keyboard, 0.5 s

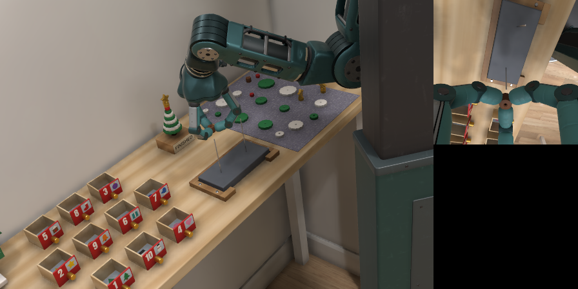R -116 615 966, 0 100 0, 54 0 -84, 11, tips 0 -14 136, 12 7 136, -12 7 136. Base. Camera 1592, -10 55 83, 99 17 0

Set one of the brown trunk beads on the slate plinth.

> f12 s1 x11
